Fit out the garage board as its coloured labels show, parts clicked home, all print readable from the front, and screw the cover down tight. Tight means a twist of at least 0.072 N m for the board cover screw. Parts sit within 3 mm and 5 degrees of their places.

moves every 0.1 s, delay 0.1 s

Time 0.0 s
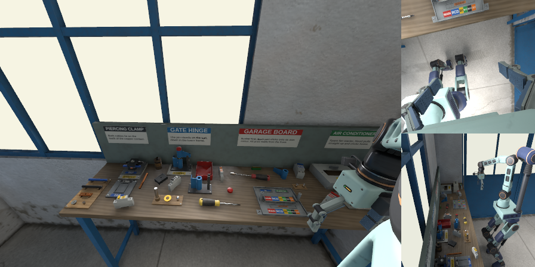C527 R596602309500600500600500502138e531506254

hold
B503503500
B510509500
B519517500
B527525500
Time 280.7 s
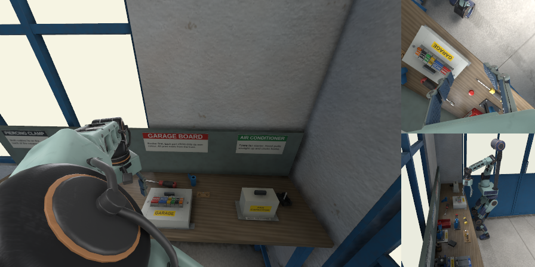C527 R438612338500600500441500419080e477526260

hold
hold
hold
hold
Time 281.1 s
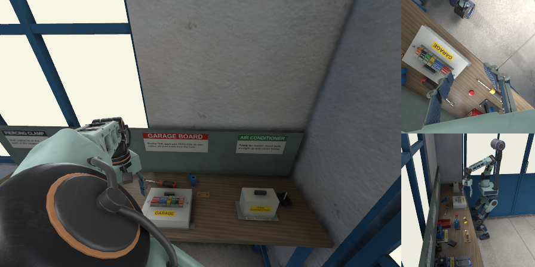C527 R438612338500600500441500419080e477526261

hold
hold
hold
hold
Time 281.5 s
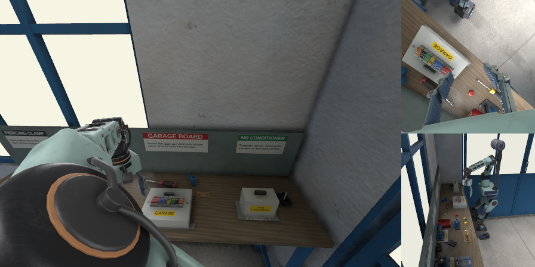C527 R438612338500600500441500419080e477526261

done
